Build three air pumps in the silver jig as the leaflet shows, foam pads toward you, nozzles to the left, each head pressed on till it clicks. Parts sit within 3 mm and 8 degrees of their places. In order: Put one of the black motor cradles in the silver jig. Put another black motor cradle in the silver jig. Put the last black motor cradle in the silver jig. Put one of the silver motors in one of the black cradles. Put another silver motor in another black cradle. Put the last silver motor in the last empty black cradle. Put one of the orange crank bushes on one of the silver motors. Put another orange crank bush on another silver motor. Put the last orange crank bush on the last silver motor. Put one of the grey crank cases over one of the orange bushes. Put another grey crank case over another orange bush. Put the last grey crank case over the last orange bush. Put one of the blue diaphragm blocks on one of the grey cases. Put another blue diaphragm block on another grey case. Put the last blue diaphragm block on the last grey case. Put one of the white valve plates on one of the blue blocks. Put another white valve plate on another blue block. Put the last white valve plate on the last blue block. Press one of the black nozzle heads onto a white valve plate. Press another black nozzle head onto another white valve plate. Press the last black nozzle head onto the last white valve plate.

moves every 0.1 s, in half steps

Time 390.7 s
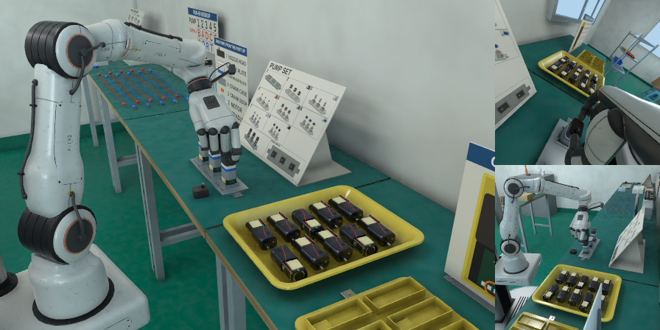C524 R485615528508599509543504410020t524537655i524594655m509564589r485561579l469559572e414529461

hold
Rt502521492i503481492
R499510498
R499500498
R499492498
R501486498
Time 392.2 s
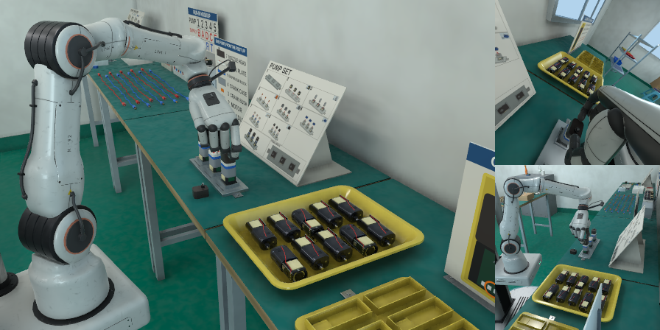C524 R485613528507599508543504410021t524537655i524594656m509564589r485561579l469559572e414529461

R499510498
R499506498
R501502498
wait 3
Rt501511496i502490496
Rt500501500i500499500
Rt500499500i500501500
Rt500498500i500502500
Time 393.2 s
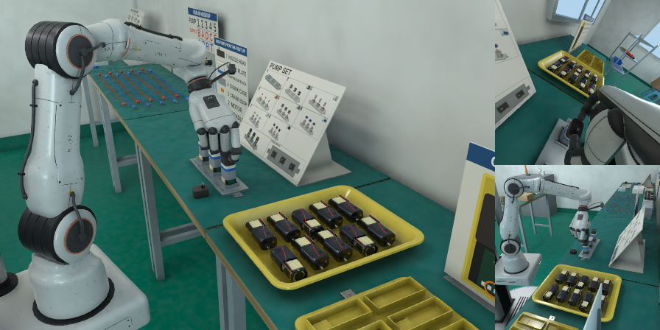C524 R485615528507599508543504410021t524537655i524594656m509564589r485561579l469559572e414529461

Rt500497500i500503500
Rt499497500i499503500
Rt499495501i499505500m500498506r500500504l501498503
Rt499497500m500497510r500498505l501497505
Rt500499500i500502501m500498511r500497510l501497508
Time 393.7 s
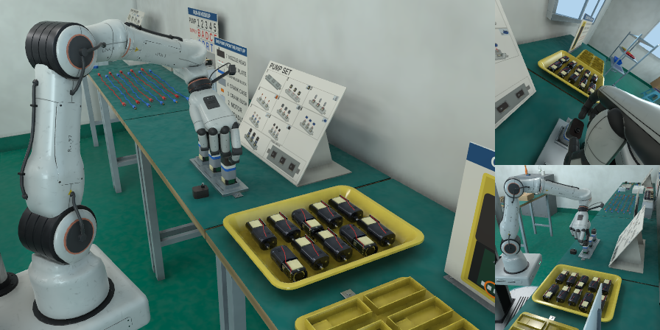C524 R485615528507599508543504410029t523531655i523600656m509562595r486560583l469557575e414529461

Rt500501499m500500509
Rm500501506r500500505l500500504
Rr500500503l501500502
Rr500500503l501500503
Rm500500501
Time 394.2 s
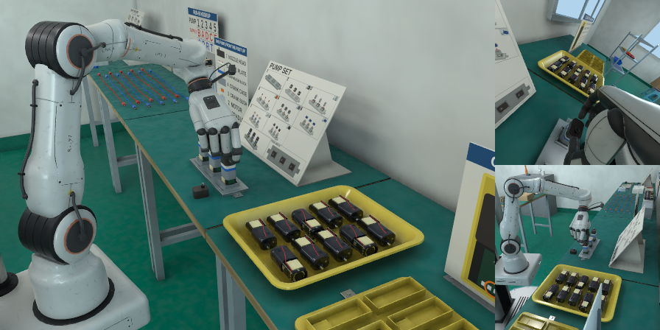C524 R485615528507599508543504410028t523532655i524601657m509562605r486558592l470556583e414529461

Rr500500502
R499488498
R499470498
R491462495
R478468489499502502500
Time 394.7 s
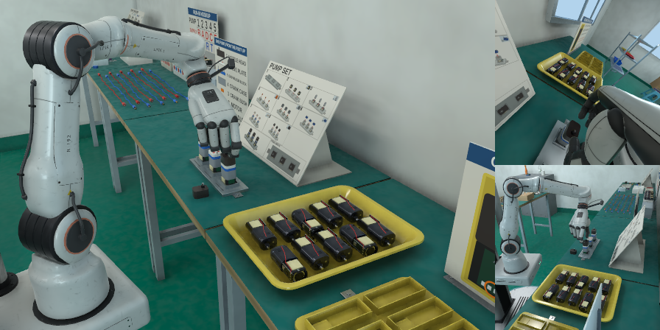C524 R484610528507599508543504410028t523532655i524601657m509562605r486558594l470556584e413529460

R460492480496504505500t500503500i500499500
R446522472494504507500t500506499i500496499m500500499r500500499l500500499
R437546467492506506500t500504500i500498500m499500500r500499500l500500501
R435556464492506506500t500503499i500498499l501500500
R443554467491506508500t501505499i501495499m500500496r500500497l501500497
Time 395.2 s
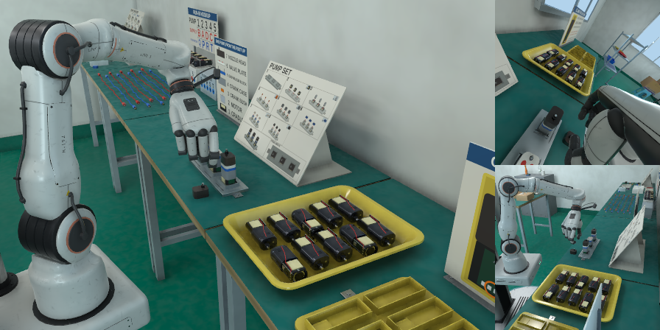C524 R469617520503600503539502408022t524537654i524598656m508562605r486557594l470556585e410527455

R458544473494504507500t501500500i500499500m501500500r500501500l501500500
R474532482496502505500t500498501r500500501l500500501
R490522491m500500503
R499514498
R501510498
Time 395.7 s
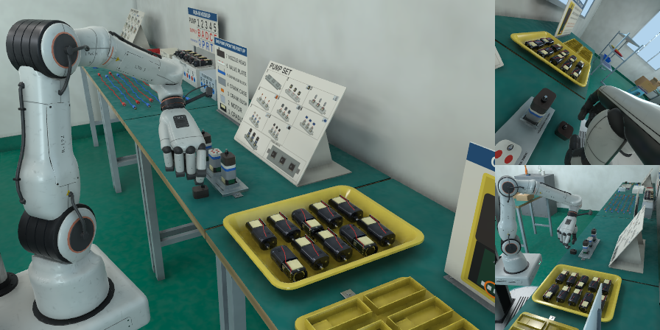C524 R463626516500600500537500407022t524536655i524597656m509562605r486557594l470556584e409527455

R501504498
hold
hold
R510508503500502500500
R519516508
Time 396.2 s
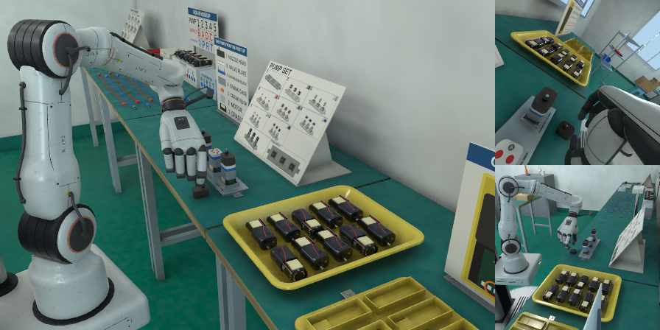C524 R463627516500600500537500407022t524536655i524597656m509562606r486557594l470556584e410528456

R515526504
R506532500
R501526498
R501516498
hold
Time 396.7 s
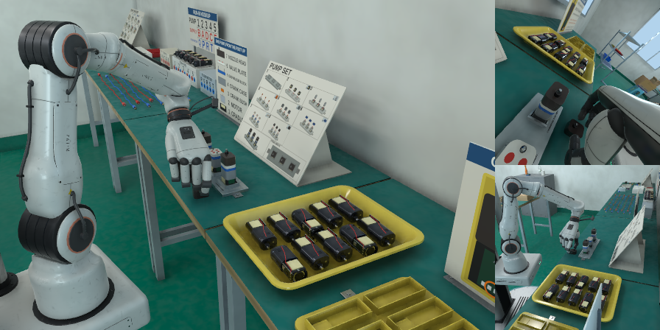C524 R466634517500600499536500407022t524536655i524597656m509562606r486557594l470556584e412528460

hold
R500498500
Rt501507500i501495500
hold
Ri500495500
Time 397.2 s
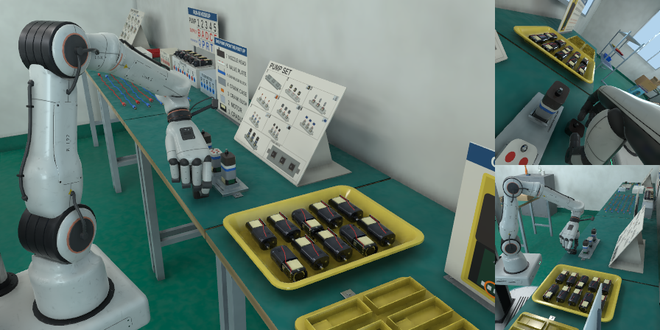C524 R466634518500600500536500407015t525541655i525593656m509562606r486557594l470556584e412528460

Rt500501500i500495500
Rt499496500i499500500
Rt500503497i501494497m500500498r500500498l500500498
Rt501512495i503487494m500499495r500500496l501500496
Rt502520492i504481491r500500496
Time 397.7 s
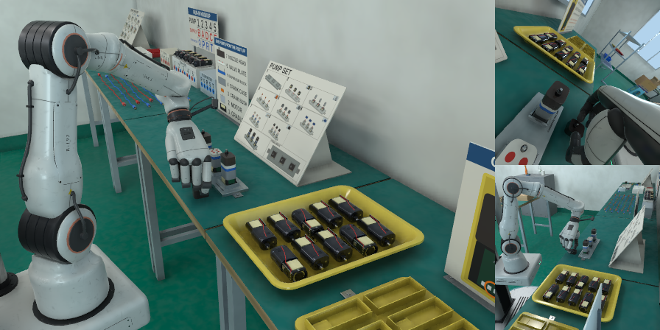C524 R466634518500600500536500407012t524542654i526589655m509561602r486557591l470556582e412528460

Rt502518493i503482492m500500495r500500496l501501496
Rt502519493i503481492m500500495r500500496l501501496
Rt502520492i503481491m500500496r500501496
Rm500500496r500501496l500501497
Rm500500496r500501496l500501497
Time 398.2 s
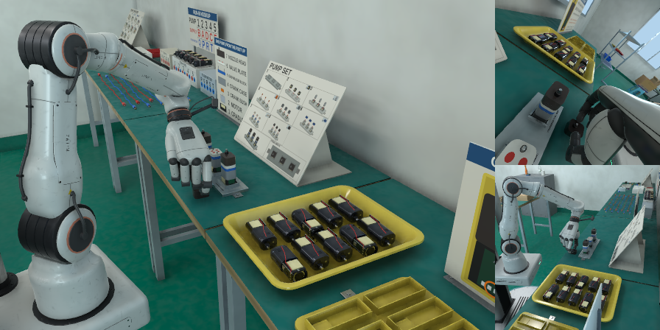C524 R466634518500600500536500407012t525542654i526589656m509561595r486557585l470557576e412528460

R501490498m500500496r500501496l500501497
R500468500500498500500m500501496l500501497
R500450506500488500500r499502498
R500444515501476498500
R500448521501468498500m500502498r499502498l500501499
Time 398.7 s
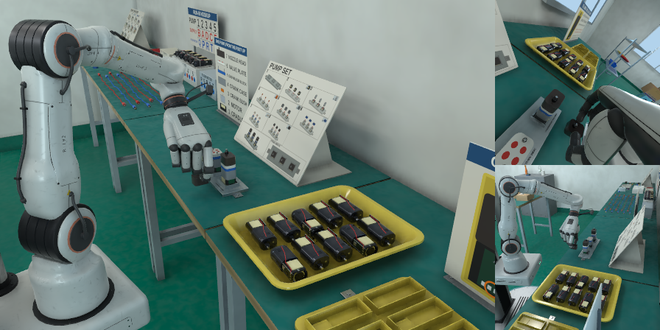C524 R466623520501600500548500412012t525542655i526589656m509562590r486559581l469559573e410527456

R500458523501464498500
R500468523499462498500
R500472523499462498500
R500474523500464500500
R500474521501464498500
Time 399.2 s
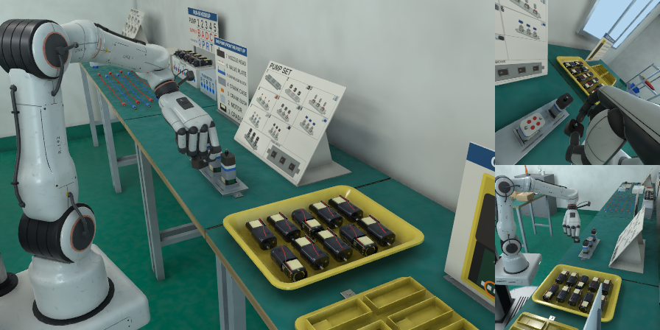C524 R466615527502600499575498434013t525542655i526589656m509564589r485560580l469560572e406527450

R500474521501464498500
R502476521501464498500
R503478524501464498500
R503482524501464498500
R506484523500464500500
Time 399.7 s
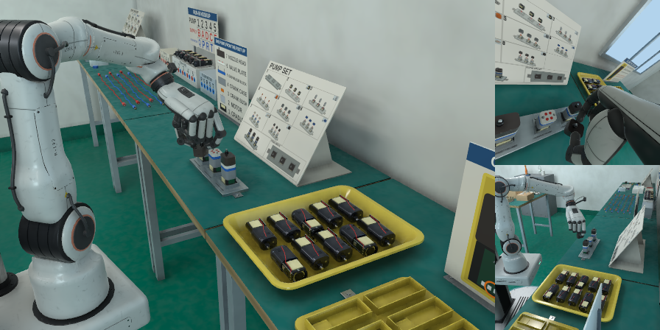C524 R467609533503600499593496464013t525542655i526589656m509564589r485560580l469560572e404526444

R510488522502464501500
R512492522502464501500
R514496523502464501500
R516498523502464499500
R519498522502464499500
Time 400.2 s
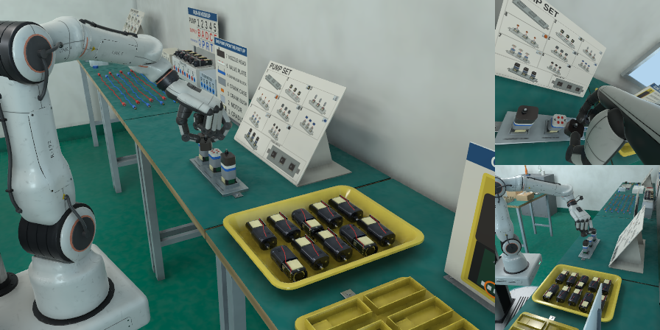C524 R470608540503600499600497499013t525542655i526589656m509564589r485560580l469560572e403526440

R519498522502464501500
R519498520502464501500
R519500520502464501500
R519500522502464501500
R517500520502468499500
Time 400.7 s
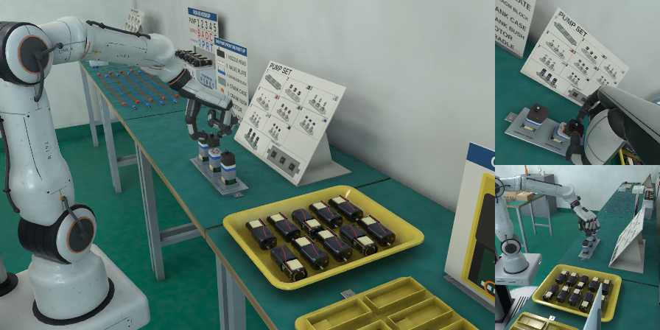C524 R475608547503600499594498533013t525542655i526589656m509564589r485560580l469560572e403526439

R514500515502476499500t503520491r500501499
R508504507502486499500
R504512501502494501500
R501514498
R501510498
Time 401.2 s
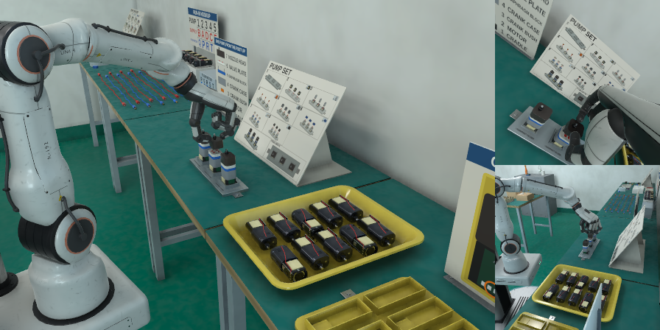C524 R477611549503600499591498542013t526542655i526589656m509564589r486561579l469560572e403526440

R501504498502500499500
hold
hold
hold
R499500498500498500500
R497502497
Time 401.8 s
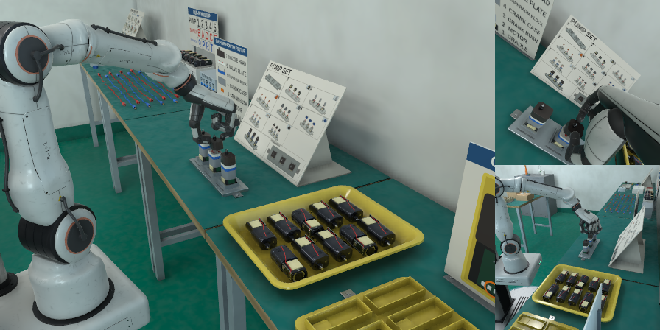C524 R476611549503600500590497543013t526542655i526589656m509564589r486561579l469560572e403526439

R497504497500498500500
R499506498
R501510498
R501514498
R499512498
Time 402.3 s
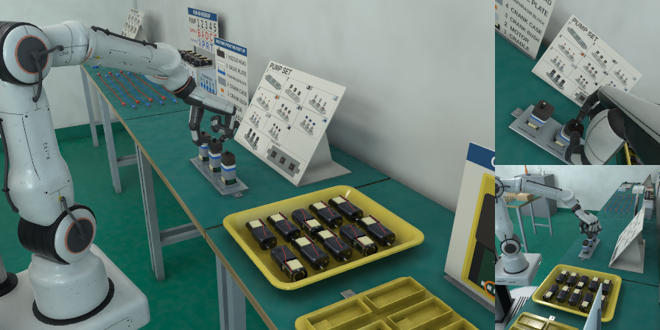C524 R476613549503600501590497544013t526542654i526589656m509564589r486561579l469560572e402526439

hold
hold
R501500498
R501490498
R501488498
R501488498
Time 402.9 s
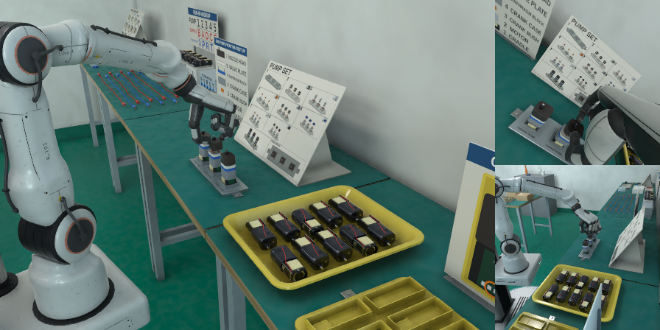C524 R476611548503600500590497543013t526542655i526589656m509564589r486561579l469560572e402526439

hold
hold
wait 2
R497502497
R494504498
R496504499
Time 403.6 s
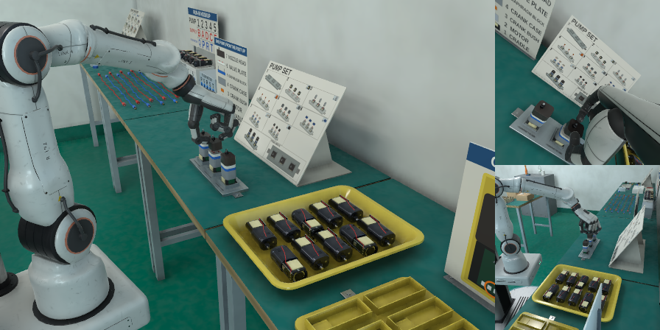C524 R476612548503600500590497543013t526542655i526589656m509564589r486561579l469560572e402526439

R501506498
R501512498
R501514498
R499510498
hold
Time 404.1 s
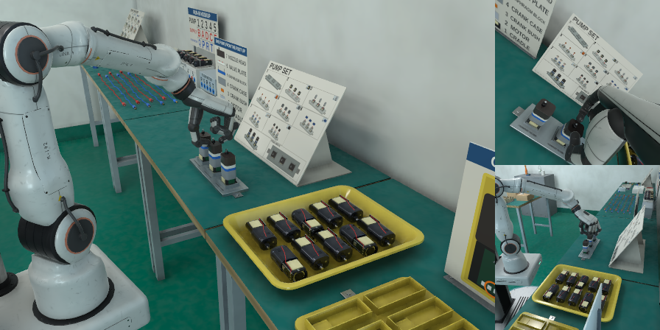C524 R476614548503600500590497543013t526542655i526589656m509564589r486561579l469560572e402526439

hold
hold
R501512498
R501518498
R499520498
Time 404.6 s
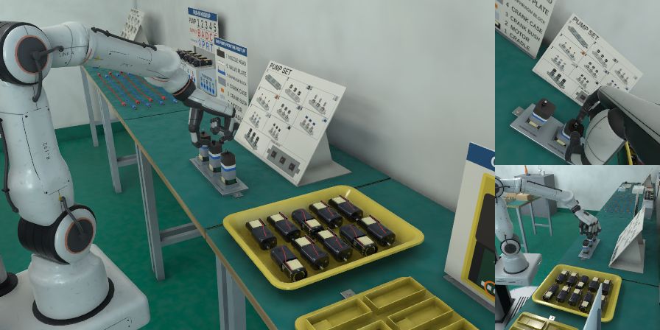C524 R476614549503600501590497544013t525542654i526589656m509564589r486561579l469560572e403526439

R499522498
R499522498
R499520498
R499512496
R499504496
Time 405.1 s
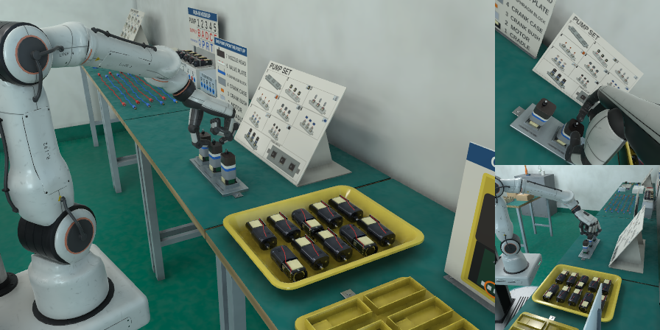C524 R476614548503600500590497544013t525543654i526590656m509564589r486561579l469560572e403526439

R499498498
R499492498
R501492498
R501494498
R501496498
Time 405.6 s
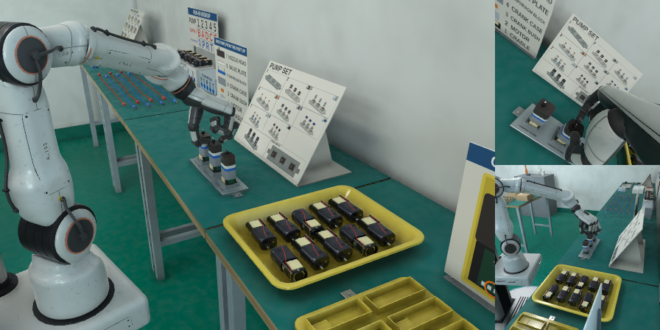C524 R475613548503600500590497544013t526542655i526589656m509564589r486561579l469560572e402526439

hold
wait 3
R501502498
R502506499
R502508499
R501506498
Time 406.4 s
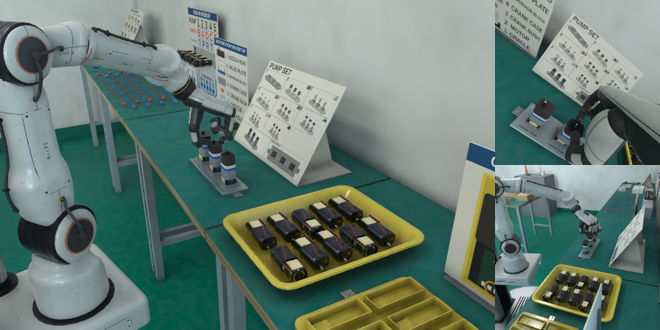C524 R476614548503600500590497544013t525542654i526589656m509564589r486561579l469560572e403526439

R501506498
hold
hold
hold
R499502498
R499500498t501515494i502485494
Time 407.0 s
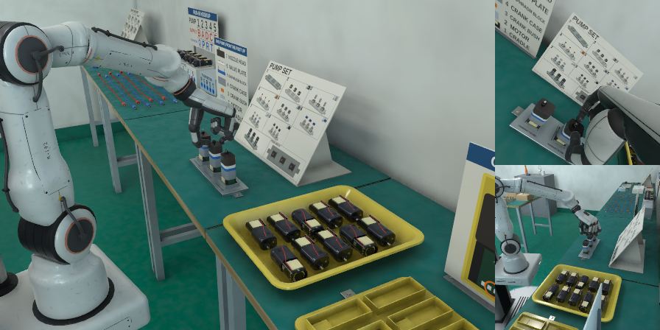C524 R476614548503600500590497543013t525542654i526589656m509564589r486561579l469560572e403526439

Rt500505498i500495498
Rt500499500i500501500
Ri500502500
Rt500498500i500503500
Rt500497500i500503500
Rt499494500i499506500m500499503r500499502l500499502
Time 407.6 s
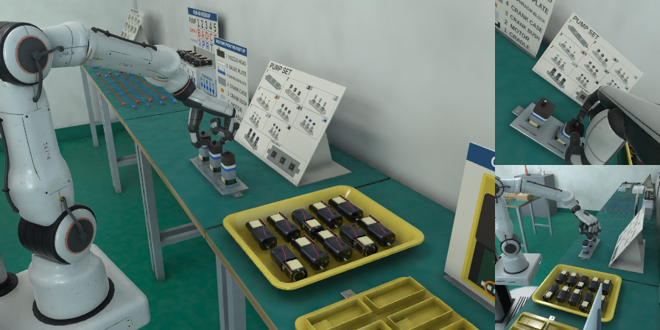C524 R476614548503600500590497543017t525540654i526592656m509564589r486561579l469560572e402526439

Rm500499508
Ri498504500m500499508r500497509l501497507
Rm500500509r500498506l502496506
Rt499500500i499500500m500499508l501498507
Rm500499507r500500503l501500505
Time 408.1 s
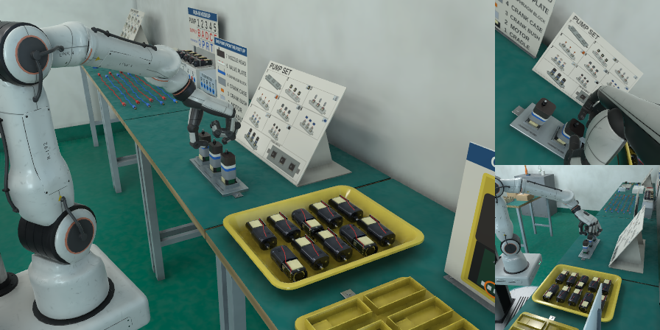C524 R476614548503600500590497543024t524535654i524598656m509562601r486558587l470555580e402526439

Rl500501504
Rr500500503l501500503
Rm500500501r500500503
R501496498r500500503
R501482498r500500503
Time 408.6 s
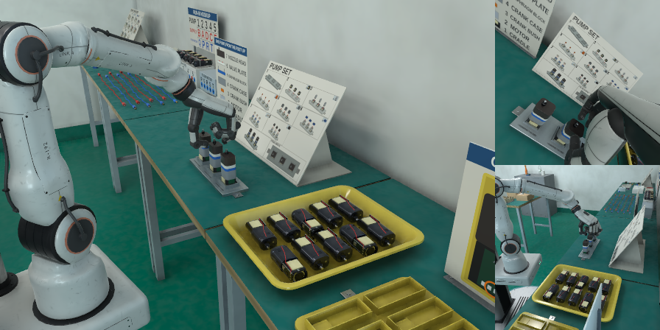C524 R476614548503600500590497544023t524536654i524597656m509562605r486558593l470556585e402526439

R501464498
R497442495
R495424490t500497500i500503500
R487420482t498492508i498508508
R481428474t496489516i498513518
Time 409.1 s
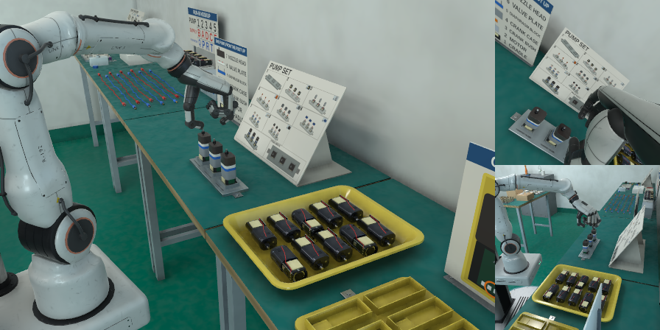C524 R474596545503600501590497543032t522530660i522604663m509562605r486557594l470556585e400526434

R479440471t498488519i498515519
R483454474t502484513i500511510
R487470482t501488506i500509504
R493482490i500506501
R497492495t501497500
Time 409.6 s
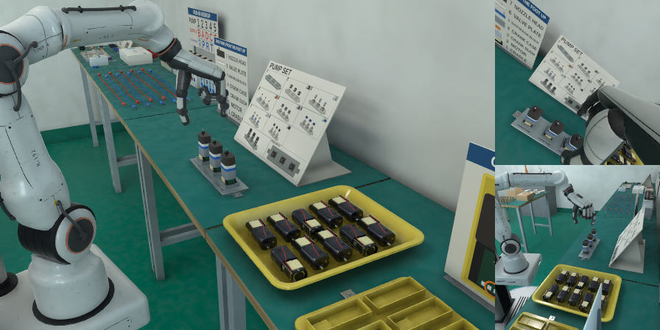C524 R470587540503600501590497543059t521512677i521622678m509562605r486557594l470556585e397527427

Rt501498500
Rt499499500
hold
hold
hold
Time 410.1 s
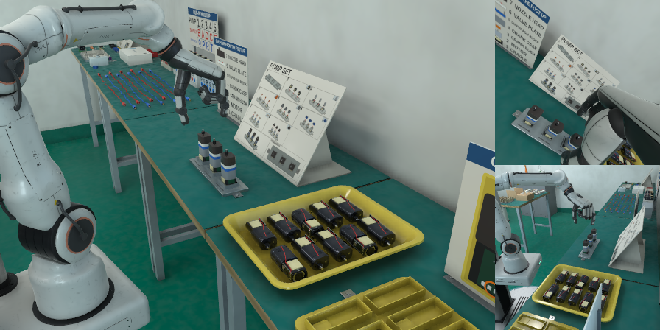C524 R470587540503600500590497543060t521511677i521622678m509562605r486557594l470556585e397527428

hold
hold
hold
hold
hold
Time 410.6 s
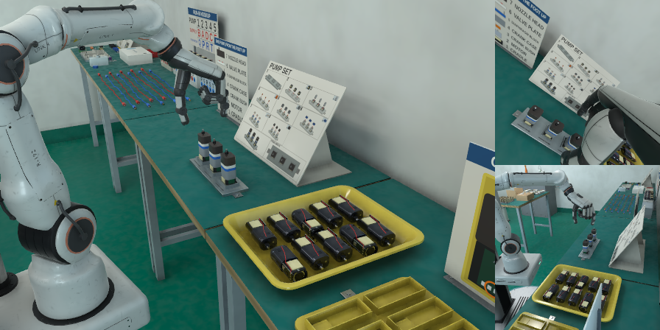C524 R470587540503600500590497543060t521511677i521622678m509562605r486557594l470556585e397527428

done
